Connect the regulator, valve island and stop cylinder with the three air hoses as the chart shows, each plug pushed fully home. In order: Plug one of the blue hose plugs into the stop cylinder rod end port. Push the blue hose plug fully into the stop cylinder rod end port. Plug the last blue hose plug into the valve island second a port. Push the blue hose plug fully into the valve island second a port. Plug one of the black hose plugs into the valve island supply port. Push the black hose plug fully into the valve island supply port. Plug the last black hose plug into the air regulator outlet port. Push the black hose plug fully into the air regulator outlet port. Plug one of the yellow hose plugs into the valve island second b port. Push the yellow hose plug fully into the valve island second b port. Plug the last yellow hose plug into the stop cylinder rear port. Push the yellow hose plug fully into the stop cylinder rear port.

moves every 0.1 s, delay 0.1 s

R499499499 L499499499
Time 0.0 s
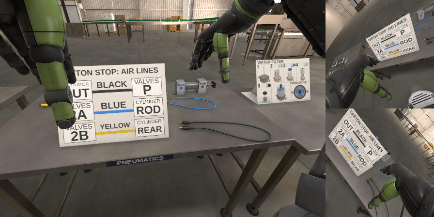C532 R529528343499600500451500587096t515488623i521606624m504606625r487607622l472604602e599527308 L470518289500600500549500413096t515512623i521394624m504394625r487393622l472396602e418487228 E471532

R499498499 L499498499
R499493499e500495500 L499494500e501494501
R499487500e500488500 L499488500e500488501
R499482500e501483500 L499483499e500482500
R499478499e500480500 L499478499e501479500
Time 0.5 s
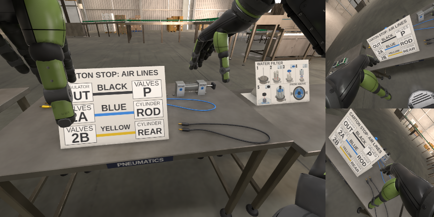C532 R529528343499600500451500587096t515488623i521606624m504606625r487607622l472604602e598528308 L470517289500600500549500413096t515512623i521394624m504394625r487393622l472396602e418488228 E471532

R499474499e499477500 L499474499e502478500
R499475499e499477500 L499475499e502479500
R499477499e500479500 L499478499e501480501
R499479500e500480500 L499479500e501480501
R499479500e500480500 L499479500e501480500
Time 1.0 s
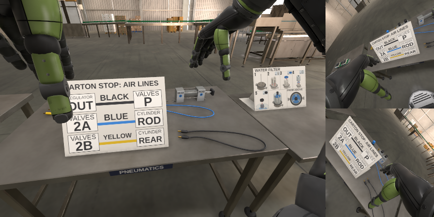C532 R529526343499600500451500587096t515488623i521606624m504606625r487607622l472604602e598528308 L470516289500600500549500413096t515512623i521394624m504394625r487393622l472396602e418488228 E471532

R499480499e501481500 L499480499e500480500
R499480499e501481500 L499480499e500480501
R499479499e500480500 L499479499e500480501
R499478499e500480500 L499479499e501479500
R499478499e500480500 L499479499e501479500
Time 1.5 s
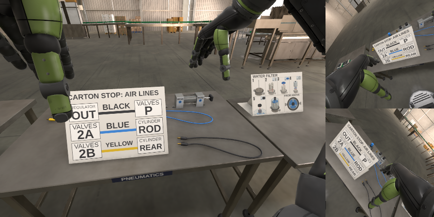C532 R529527343499600500451500587096t515488623i521606624m504606625r487607622l472604602e598528308 L470516289500600500549500413096t515512623i521394624m504394625r487393622l472396602e418488228 E471532

R499479499e500481500 L499479499e501479500
R499480499e501481500 L499480499e500480501
R500479499e501480500 L499479499e500479501
R500478498e501480500 L499479498e500479500
R499479498e500480500 L499479498e501479500
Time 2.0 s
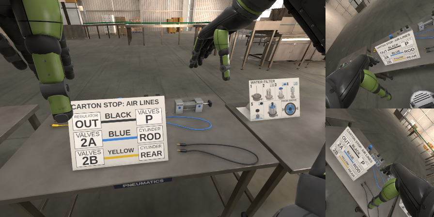C532 R529527343499600500451500587096t515488623i521606624m504606625r487607622l472604602e598528308 L470516289500600500549500413096t515512623i521394624m504394625r487393622l472396602e418488228 E471532

R499481498e501481500 L500481498e500480501
R499484499e502483500 L500485499e499480501
R499490499e502490500 L499491499e499487501
hold
hold
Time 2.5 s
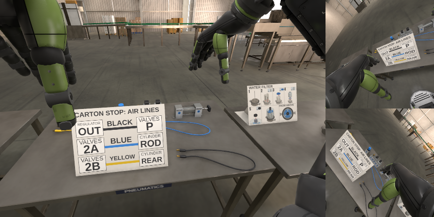C532 R529529343499600500451500587096t515488623i521606624m504606625r487607622l472604602e599528308 L470518289500600500549500413096t515512623i521394624m504394625r487393622l472396602e418488227 E471532

hold
R500497497
L500498498
hold
B504499497
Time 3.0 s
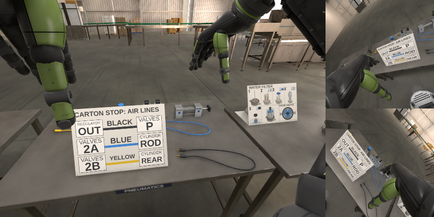C532 R529528343499600500451500587096t515488623i521606624m504606625r487607622l472604602e599528308 L470518289500600500549500413096t515512623i521394624m504394625r487393622l472396602e418487228 E471532

B511497491
B518495485
B524494480
B530492475
B537490471
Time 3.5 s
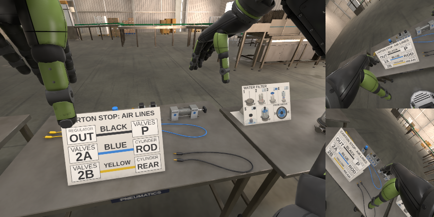C532 R529528343499600500451499587096t515488623i521606624m504606625r487607622l472604602e598528308 L470518289500600500549500413096t515512623i521394624m504394625r487393622l472396602e418487226 E471532

B542488466
B546487462
B550485459
B554484456
B556483453
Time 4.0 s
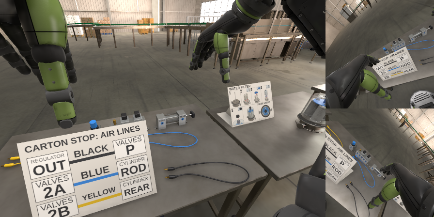C532 R529528343499600500451499587096t515488623i521606624m504606625r487607622l472604602e598528307 L470518289500600500549500413096t515512623i521394624m504394625r487393622l472396602e419487224 E471532

B558483452
B559483452
B559483451
B558483451
B557483453
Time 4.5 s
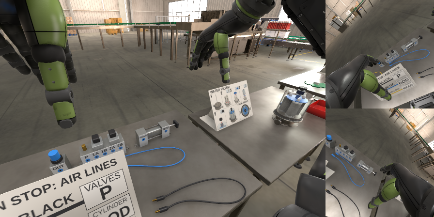C532 R529528343499600500451500587096t515488623i521606624m504606625r487607622l472604602e599528306 L470518289500600500549500413096t515512623i521394624m504394625r487393622l472396602e419487223 E471532

B555483455
B552485457
B548486460
B544487464
B539489469
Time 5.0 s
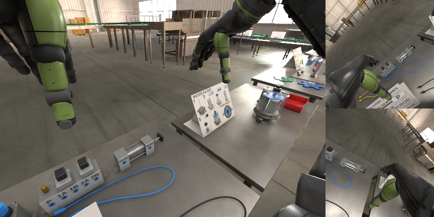C532 R529528342499600500451500587096t515488623i521606624m504606625r487607622l472604602e599528306 L470518289500600500549500413096t515512623i521394624m504394625r487393622l472396602e419487223 E471532

B533491473
B526493478
B520495483
B514496489
B507498494
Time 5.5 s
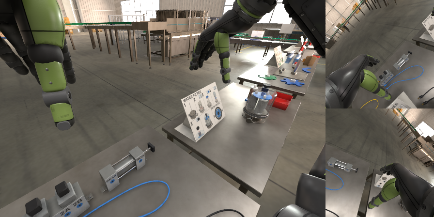C532 R529528342499600500451500587096t515488623i521606624m504606625r487607622l472604602e599527306 L470518288500600500549500413096t515512623i521394624m504394625r487393622l472396602e418487225 E471532

hold
hold
hold
hold
hold
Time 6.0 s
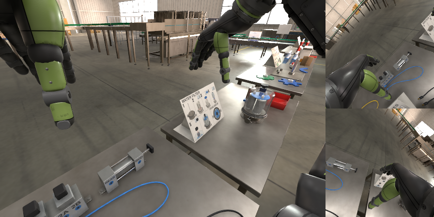C532 R529528343499600500451499587096t515488623i521606624m504606625r487607622l472604602e599528308 L470518289500600500549500413096t515512623i521394624m504394625r487393622l472396602e418487228 E471532

hold
hold
hold
hold
E510507
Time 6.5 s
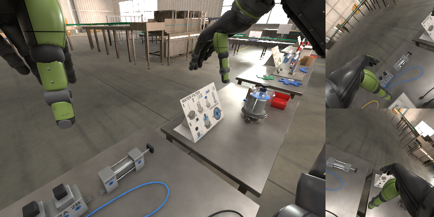C532 R529528343499600500451500587096t515488623i521606624m504606625r487607622l472604602e599528308 L470518289500600500549500413096t515512623i521394624m504394625r487393622l472396602e418487227 E471532

E535525
E568549
E599571
E616583
E615583
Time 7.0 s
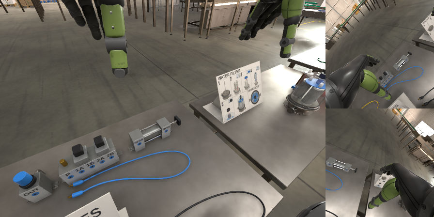C545 R562524331499600500480500598096t515488623i521606624m504606625r487607622l472604602e618523277 L490513297500600500520500402096t515512623i521394624m504394625r487393622l472396602e422483254 E488545

E596569
E563545
hold
hold
hold
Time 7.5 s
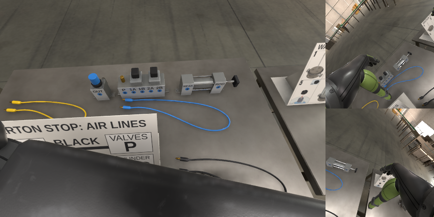C561 R597518302499600500520500598096t515488623i521606624m504606625r487607622l472604602e627518230 L517508300500600500480500402096t515512623i521394624m504394625r487393622l472396602e438477287 E512562

hold
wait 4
Li501500500m501500500r500516501l500505502
Li502500500r500543492l502529507
Li502500500m502500500r502562465l506558491
Lr503548448l507559463
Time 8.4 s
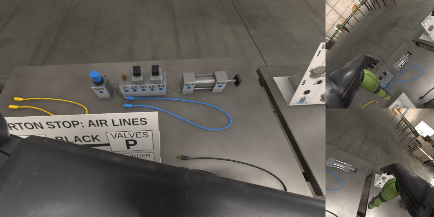C562 R598518301499600500521500598096t515488623i521606624m504606625r487607622l472604602e627518229 L518508300500600500479500402096t515512623i522395624m505394625r487412622l472405606e438477288 E512562

Ll505533455
Ll501507466
Ll500500489
Lt500497501i501504501m500504500r500500495l500500495
L496503500500497500500t500488501i501515501m500512500
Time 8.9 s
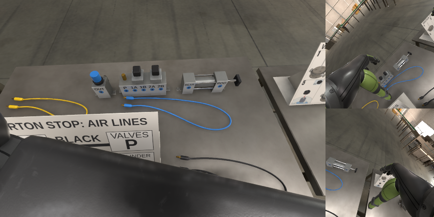C562 R598518301499600500521500598096t515488623i521606624m504606625r487607622l472604602e627517229 L518508300500600500479500402096t515512623i523394624m506394625r490460570l479461562e438477288 E512562

L494508501500492500500m500512500
L489516502500485499500t500487500i500511500m500512500
L485524504500478499500t500489500i500511500m500512500
L481531506500472499500t500487500i500512500m500512500
L479536506500468499500t500486500i500511500m500512500e505496493
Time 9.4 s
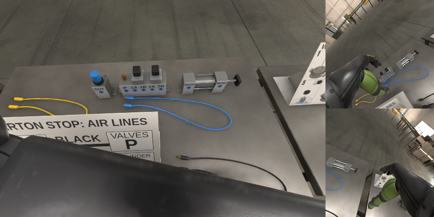C562 R598518301499600500521500598096t515488623i521606624m504606625r487607622l472604602e627518229 L514515302501600500501500400070t515496624i524412626m506410625r490460566l478461560e438477287 E512562

L478538507500466500500t500489500i500512500m500512500e508496493
L477539507500466500500t500490500i500512500m500512500e510498497
L477539507501466499500t500491500i500506500m500510500e511499501
L478538507501465499500t500496500i500504500m500505500e513500503
L478538507500465500500t500497500m500503500e515502505
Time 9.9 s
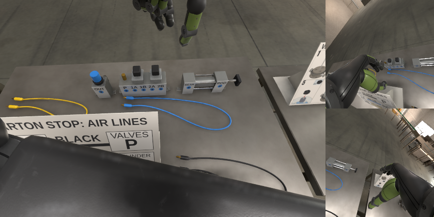C562 R598518301499600501521500598096t515488623i521606624m504606625r487607622l472604602e627518229 L503536306502600501560500420034t515479624i524431626m506429625r490460566l478461560e441476286 E512562

L477538507500465500500i500502500e514504508
L477538507501465500500t501489497i499506498m500506498r500499498l501500499e511509516
L478538507502466500500t500497499i500502499m500502499r500499500l501500500e507515525
L478539507501466500500t500500501i500499500m500499500
L477539508501465499500r500500501e499521530
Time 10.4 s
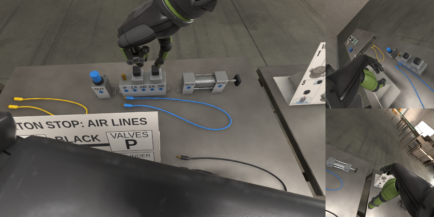C562 R598518301499600501521500598096t515488623i521606624m504606625r487607622l472604602e627517229 L491558310501600504597500474020t516470623i523436624m506435624r490460565l479461559e447480293 E512562

L477538508501465500500t500502501e490530538
L477538507501466500500e488531534
L478539507501466500500
L478538506501466500500e483529524
L478538506501466501500e472540528
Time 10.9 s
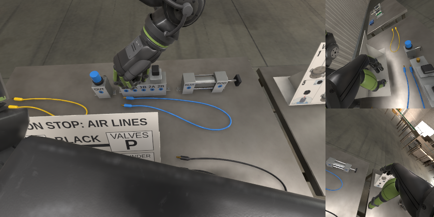C562 R598518301499600500521500598096t515488623i521606624m504606625r487607622l472604602e627517229 L479580315498600505592500539027t515474625i524433625m506432625r490460566l479461560e443494309 E512562

L477538508501465501500e464548527
L477539508501465500500e459551520
L478539508501466500500e458552513
L479538506501468501500e460550506
L481536506501471501500e467544501
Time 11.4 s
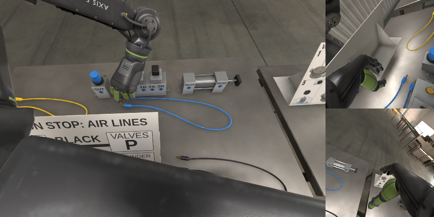C562 R598518301499600500521500598096t515488623i521606624m504606625r487607622l472604602e627518228 L468602319494600503548500588027t515474625i524433625m506432625r490460566l479461560e423519321 E512562

L485533504501477501500e474537498
L489528503501484500500
L494521501501492500500
L498513500500497500500
L500505500
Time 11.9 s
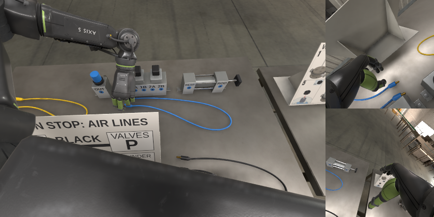C562 R598518301499600501521500598096t515488623i521606624m504606625r487607622l472604602e627518228 L461619322491600501512500599027t515474625i524433625m506432625r490460566l479461560e412536321 E512562

hold
hold
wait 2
L499499499
L499499498
hold
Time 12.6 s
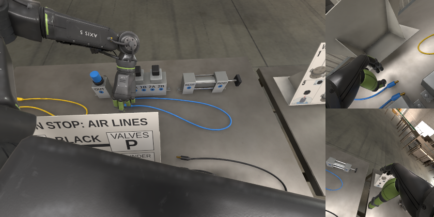C562 R598518301499600500521500598096t515488623i521606624m504606625r487607622l472604602e627518229 L461620322492600501511500599027t515474625i524433625m506432625r490460566l479461560e412537321 E512562

L499499499
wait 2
L499504502502500499500t500497499i500501500
R499499499 L499509506504500498500t501489498i499504499m500504499r500500499l500500499
L499515509505500497500t500495499i500502500m500502500r499500500l500499500
L499519511506500497500t501488497i499505499m500506498r500500498l500499498
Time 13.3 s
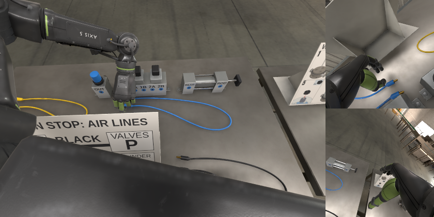C562 R598518301499600500521500598096t515488623i521606624m504606625r487607622l472604602e627518229 L461622323493600504511497599023t516471624i524434625m506433625r490460566l479461559e411538321 E512562

L499518509505500498500t499505501i500499501m500500501r500500501l500500501
L500516505503500498500
L500514502502500499500
L499513500
L499509499
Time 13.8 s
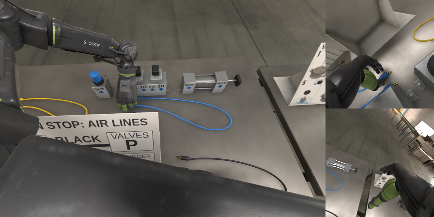C562 R598518301499600500521500598096t515488623i521606624m504606625r487607622l472604602e627518229 L461632328496599511511490599021t515471624i523435626m506435625r490460566l479461560e412543322 E512562

L499506499
L499503499
hold
hold
Lt500495500i500506500m500505500
hold
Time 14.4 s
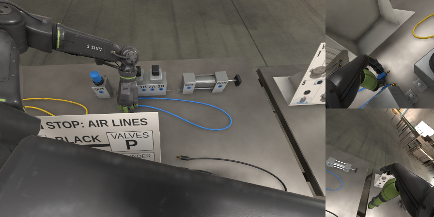C562 R598518301499600501521500598096t515488623i521606624m504606625r487607622l472604602e627518229 L461635328496599511511489599022t515472624i523434626m506435625r490460566l479461560e413544322 E512562

Li500506500m500505500
Lt500496500i500506500m500505500
Lt500501500i500506500m500505500
Lt500498499i500502499m500501499l500500499
Lt501492497i499502498m500502498r500500498l500500498
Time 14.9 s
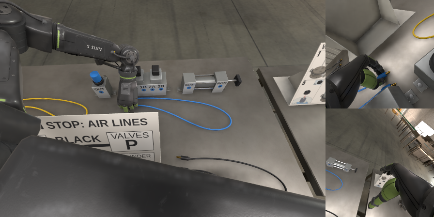C562 R598518301499600500521500598096t515488623i521606624m504606625r487607622l472604602e627518229 L461635328496599511511489599012t515468625i524442626m506441626r490460566l479461560e413544322 E512562

Lt502486496i499503498m500502498r500500497l501500497
Lm500504498
Lt501490497i499506498r500500497l501499497
Lm500505498r500500497
Ll500500498
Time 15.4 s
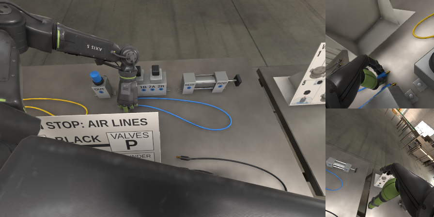C562 R598518301499600500521500598096t515488623i521606624m504606625r487607622l472604602e627518229 L461636328496599511511489599010t515466624i523441626m506441625r490460563l479461557e413544322 E512562

Lr500500497l500500498
hold
Lr500500497l500499498
hold
hold
L501498497r499499498l500499498
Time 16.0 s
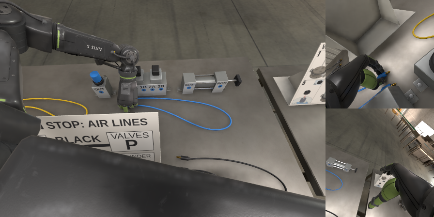C562 R598518301499600500521500598096t515488623i521606624m504606625r487607622l472604602e627518229 L461635328496599511511489599010t515466624i523442625m507441625r491460558l479460553e413545322 E512562

L503497494499500500500
L506497489496500501500
L507499486494500503500r500498499
L506501488494500503500
L504501491495500502500
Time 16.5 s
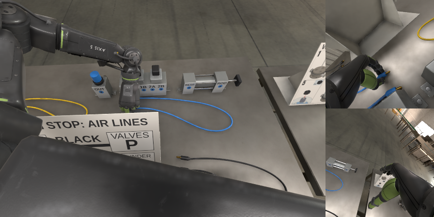C562 R598518301499600500521500598096t515488623i521606624m504606625r487607622l472604602e627518229 L463635324494600506511495599010t515466624i523442625m507441625r490459556l478459551e415545323 E512562

L501500495497500501500
hold
hold
L499500499t500495499i500503499m500502499
Lt501500500i500501500m500501500
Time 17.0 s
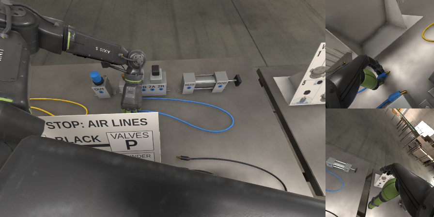C562 R598518301499600500521500598096t515488623i521606624m504606625r487607622l472604602e627518229 L464635321492600501511500599010t515466624i523442625m507441625r490457556l478459551e417546324 E512562

Lt500502500i500498500m500498500
Lt500504500i500495500m500495500
hold
Li500495500m500496500r500500501l500500501
Lr500500503l500501503
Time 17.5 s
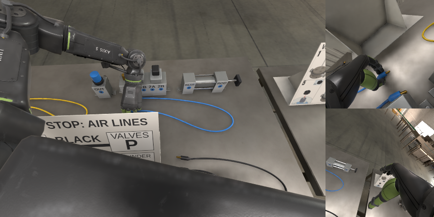C562 R598518301499600500521500598096t515488623i521606624m504606625r487607622l472604602e627518229 L464636321492600501511500599018t515470624i524438625m507437625r490457556l478459551e417547324 E512562

Lr500501503
Lr500502507l501502505
L499500499r500501504l500500503
Lr500500504l500500503
Lr500500502l500500502
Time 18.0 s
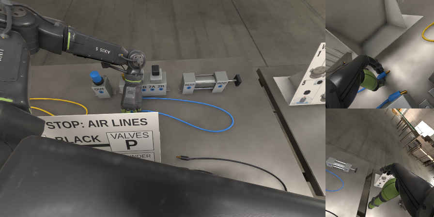C562 R598518301499600500521500598096t515488623i521606624m504606625r487607622l472604602e627518229 L464636321492600501511500599021t515471624i524435625m507435625r490459562l478460556e417547324 E512562

Lr500501503
Lm500499500r500500502l500500501
Lr500500502l500500501
Lt500496500i500505500m500504500r500500501l501501502
hold
Li500506500m500505500
Lt500497500i500506500m500505500
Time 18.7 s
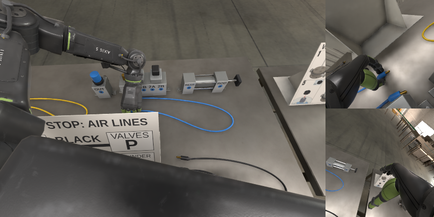C562 R598518301499600500521500598096t515488623i521606624m504606625r487607622l472604602e627518229 L464636321492600501511500599016t515469624i524438626m507438625r490460566l479461560e417547324 E512562

Lt500497500i500506499m500505500
Lt500501500i500502499m499500500
Lt501492497i499504498m499502498r500500499l500500499
Lt502483495i498507498m499505497r500500497l500500497
Lt502478492i498510497m500509496l501500497
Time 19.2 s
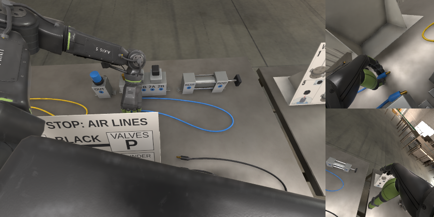C562 R598518301499600501521500598096t515488623i521606624m504606625r487607622l472604602e627518229 L464636321492600501511500599012t515469624i524442625m506441625r490460566l479461560e417547324 E512562

Lr500500497
Li498512496m500510496r500500497l501499497
Lr500500497
Lt502481493r500500497
Lr500500497l500500498
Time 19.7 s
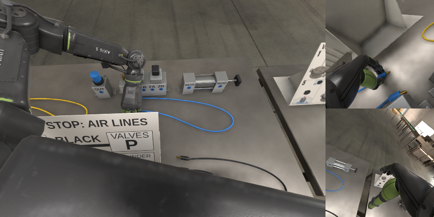C562 R598518301499600500521500598096t515488623i521606624m504606625r487607622l472604602e627518229 L464636321492600501511500599009t515466624i524442626m507441625r490460561l479460555e417547324 E512562

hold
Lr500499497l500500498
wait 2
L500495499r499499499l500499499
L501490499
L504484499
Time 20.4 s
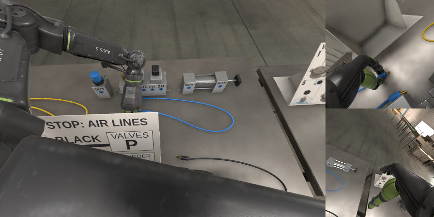C562 R598518301499600500521500598096t515488623i521606624m504606625r487607622l472604602e627518229 L464635321492600501511500599009t515466624i524442626m507441625r490459557l479460552e417546324 E512562

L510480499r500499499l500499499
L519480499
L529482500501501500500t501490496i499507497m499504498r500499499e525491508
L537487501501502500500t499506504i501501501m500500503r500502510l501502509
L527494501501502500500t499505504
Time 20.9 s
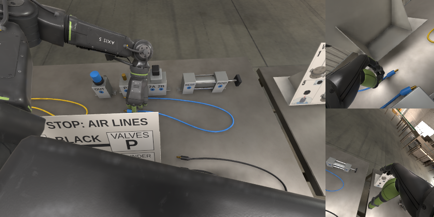C562 R598518301500600500521500598096t515488623i521606624m504606625r487607622l472604602e627518229 L473626321492600502512499599000t516455621i523448624m506448622r490458556l478458551e422541326 E512562

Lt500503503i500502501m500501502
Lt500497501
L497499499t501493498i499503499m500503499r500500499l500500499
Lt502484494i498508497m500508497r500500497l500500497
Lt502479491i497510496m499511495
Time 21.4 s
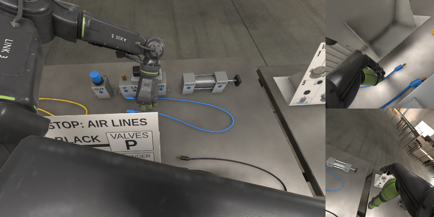C562 R598518301499600500521500598096t515488623i521606624m504606625r487607622l472604602e627518229 L480624321492600503513499599000t515459625i524449626m506449625r490460566l479461560e428541327 E512562

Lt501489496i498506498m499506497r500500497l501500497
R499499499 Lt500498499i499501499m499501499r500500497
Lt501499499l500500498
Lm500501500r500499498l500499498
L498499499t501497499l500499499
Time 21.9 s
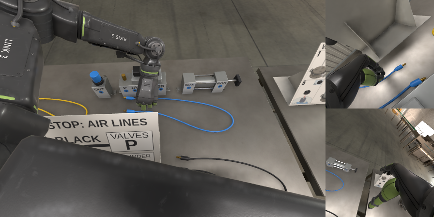C562 R598518301499600500521500598096t515488623i521606624m504606625r487607622l472604602e627518228 L480624321492600503513499599000t515458624i523450625m506450625r490460561l479461555e428541327 E512562

L494499500t501501499i501498500m500497500r500499500l500500501
L489499501500499500500t500509500i502490501m500489500r500500502
L482498502t500515501i501485501m500484500r500502503
L475497502499499500500t500514501i500485500m501486500r500502503l500500502
L472497503499498500500r500501503
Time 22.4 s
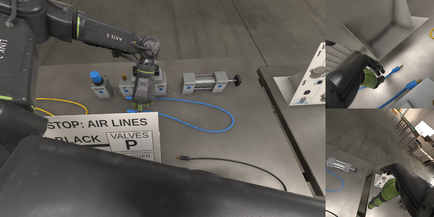C562 R598518301499600500521500598096t515488623i521606624m504606625r487607622l472604602e627518228 L476624322492600502513499599010t515465624i525441626m506440625r490460562l479460556e424541326 E512562

L472498503499498500500i499496500l500500502
L478498502m500499500l500500502
L486499501500499500500r500499501
L493499500r500499501
L497499500
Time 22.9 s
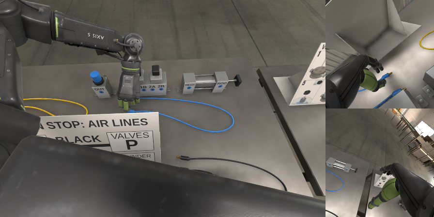C562 R598518301499600501521500598096t515488623i521606624m504606625r487607622l472604602e627518229 L464623324492600501510500600027t515474624i524432626m507433625r490461565l478460559e414540323 E512562

Ll501501501
hold
hold
L501504496
L503510493
L503516492500499500500
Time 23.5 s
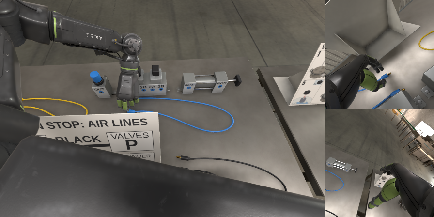C562 R598518301499600500521500598096t515488623i521606624m504606625r487607622l472604602e627518229 L463624323492600501509500600027t515474624i524432626m507432625r490460566l479461560e414540322 E512562

L503519492
L502518495
L500515498
L499511499
L499508499
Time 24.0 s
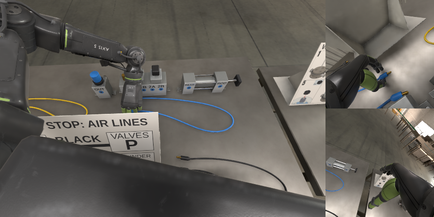C562 R598518301499600500521500598096t515488623i521606624m504606625r487607622l472604602e627518229 L465634321492600501509500600027t515474624i524432626m507432625r490460566l479461560e416546324 E512562

L499504499
hold
hold
Lt500496500i500506499m500504500
hold
